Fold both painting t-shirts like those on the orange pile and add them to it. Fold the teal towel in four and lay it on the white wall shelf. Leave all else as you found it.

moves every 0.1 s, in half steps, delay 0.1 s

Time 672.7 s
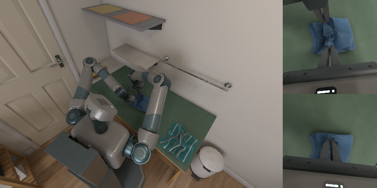C547 R504734465528596503587476456007e534637403 L492734439541586532585477453008e398648464

R491516502 L489518499496502496500
hold
hold
hold
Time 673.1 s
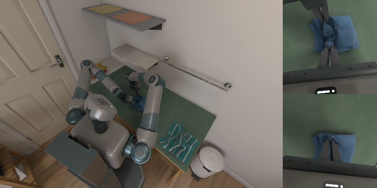C547 R502738465531595500586472456007e531639404 L490738440544585529584473452008e395652465

hold
hold
hold
hold
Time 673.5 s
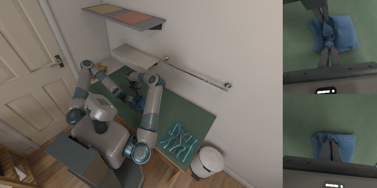C547 R502738465531595500586472456007e531639404 L490738440544585529584473452008e395652465

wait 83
R504506499499500501500 L500506494497500503500
R506514500499500501503 L500514492493502504505
R506514500499500501500
R503506500500500500508e496506504 L499506496496500501507
Re491500502
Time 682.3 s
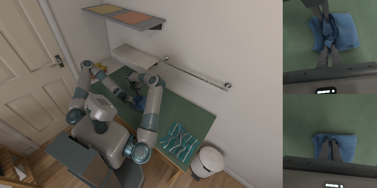C547 R503740466530595499586472457018e531641405 L490740439543587526584473453017e394653465

R497496497500500500508 L497498497500500500508
hold
R499496499 L500496500e502490496
R496482501503500503500 L496484501501500504500e497474494
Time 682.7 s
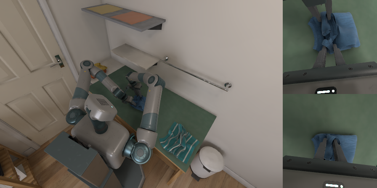C547 R502740466530595499586472457026e530640405 L489740439543587526584473453025e394652465

R493468501503500506500 L493468501503498506500
R490454501504500507500 L489456502504498507500
R493454498502498509496 L493454501504498507495
R509464492504498513500 L512464495504498513496
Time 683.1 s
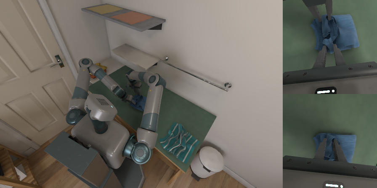C547 R501734466527596500587476456021e532637403 L488734440539588528585477453020e394645463

R526476482503500516496 L533476489503496516497
R542486472503500519500 L549486483503496519500
R550490469505500520496 L555488480503496519496
R548488467503500521500 L552488480503496521500e603468477
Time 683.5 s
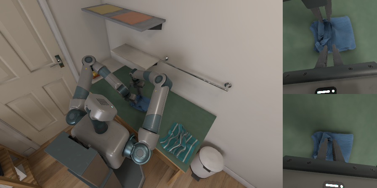C547 R507730463517599503589486456013e544634398 L495730438530591530588486455013e408638460

R543488470503500519500 L548488481503498519500e596468472
R530490476501500513500 L533492486502498514500
L516496491
hold
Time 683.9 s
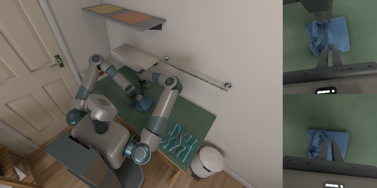C547 R513729459508600504590495456013e555633392 L501729435520593531590495456013e421634456

R497498500500500500500
L499498499
hold
hold
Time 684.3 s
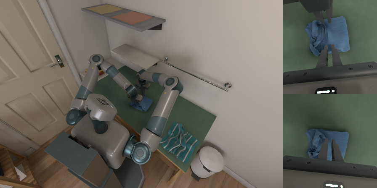C547 R512729459508600504590495456013e555633392 L501729436521593531590495456013e421634456

R503498497 L502498496
hold
L503498497
hold
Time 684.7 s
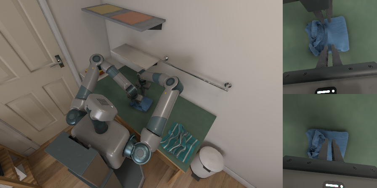C547 R513729459508600504590495456013e556633392 L501729435521593531590495456013e422634456

hold
hold
R499512496500500503496 L500512500503500500496
R498526491501500504494 L500524500506500500494
R496538490500500506500 L501534501508500500500
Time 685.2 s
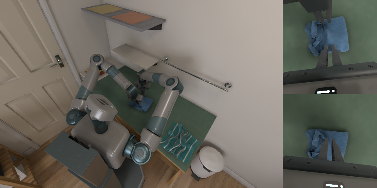C547 R513730459507600504590495456005e557634392 L501730435521592532590495456004e423635456

R496540490501500507495 L503536503510498502495
R495540488 L503534503511498501500
R493536490503500506500 L500534503510498502500
R486526496 L491524505
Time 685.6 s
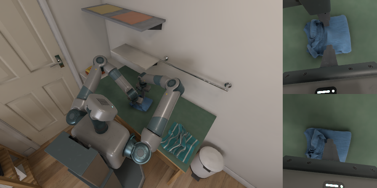C547 R512737457504600504590498456000e559638392 L502737436520591537590499456000e429638456

R477514505 L480514510
R470504511 L471506513
R468500513 L467502514
R468502513 L468502513
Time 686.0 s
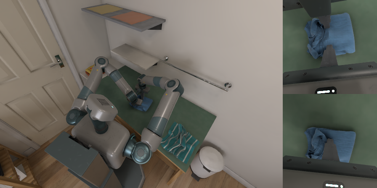C547 R508740458502600505590500456000e557640395 L499739438519590539590500457000e425640458

R470502514 L468502513e466500507
R470504514 L471502513
R468502513 L470502514
R470502511 L468502513
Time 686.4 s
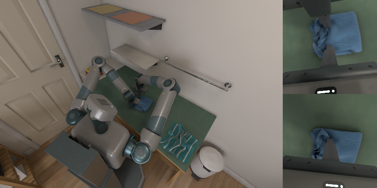C547 R503741461502600505590500456000e552641398 L493740441519590539590500457000e420640459

R468502513 L468502513
R470504514 L468504513
R470504514 L471504513
R471502513 L471504513
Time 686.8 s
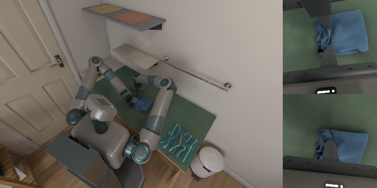C547 R498742463503600505590500456000e547643400 L488741443519590539590500457000e413641460

R473502511 L473502511
R474502510 L474502510
R474502510 L474502510
R475502509e472508514 L474502510
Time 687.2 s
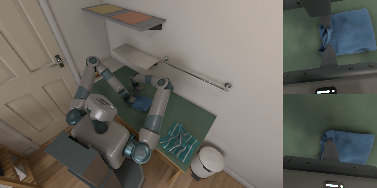C547 R493742466502600505590500456000e543644403 L483742446519590539590500457000e408642461

R475502509 L477502510
R484500506 L484500506
hold
hold
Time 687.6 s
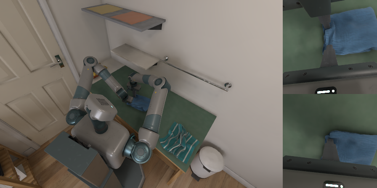C547 R489743468503600505590500456000e540645404 L479742448519590539590500457000e403642462

hold
hold
R493498501 L493498501e493498498
R484500506 L484500506e479498500
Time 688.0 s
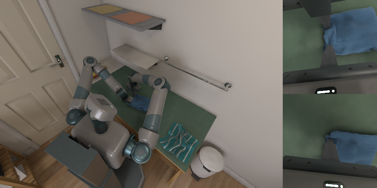C547 R489743468502600505590500456000e540645404 L479742448519590539590500457000e403642462

R478500509 L478500509
R475500509 L475500509
R477500507 L475500509
R478496506500500500510 L478498506503500500510
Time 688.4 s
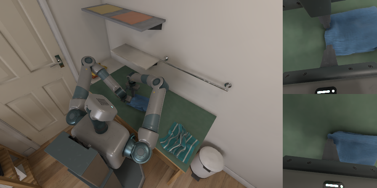C547 R485743469502600505590500456000e536646406 L476742449519590539590500457000e398642462

R486478502506500497508 L483482499506500497508
R493458495512500495513 L491462490512500495504
R498442491517500492500 L494446481515500492500
R501442489517500492500 L497444481516500494500
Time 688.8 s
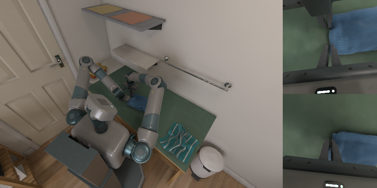C547 R483739470504600508590500456013e534641404 L473739449521588542590499457013e396640461

R502458493513500494500 L498460486e503472489
hold
hold
hold
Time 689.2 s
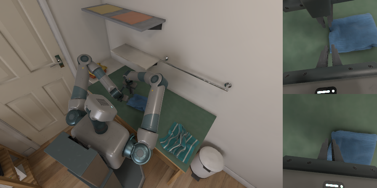C547 R483733469508598516590500456013e533635402 L472733447523585547590500456013e396636459

R500498497
R505496493500498500506 L502496496500500500507
R529490484500494503500 L503492492499500499500
R558484475497488506506 L506488489497502497509
